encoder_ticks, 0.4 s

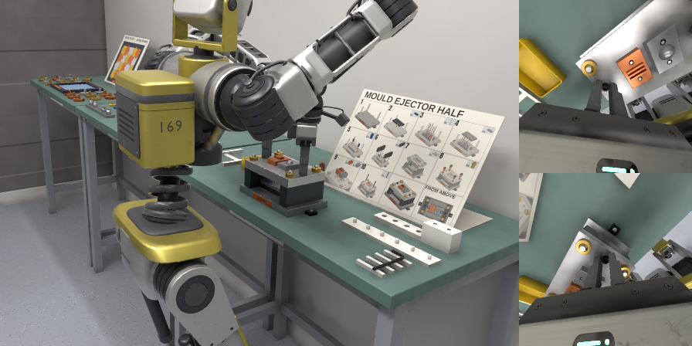R joints 127 8 -123 119 -64 52 128, 306 -12 107, -1 1 -100, -61 -79 0, 14. L joints 113 44 -114 135 -83 73 42, 296 141 107, 0 0 -100, -70 -71 0, 14. Torso joints 422. Base. Camera -421 -959 488, 51 80 -32, 85 -52 4
3492,2137,645,3402,1320,2638,3509,14,3337,2552,747,3589,1099,2877,2529,14,422,0,0,2048

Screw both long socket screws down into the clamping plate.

3454,2160,679,3405,1275,2681,3199,27,3347,2550,735,3592,1099,2867,2876,27,422,0,0,2048
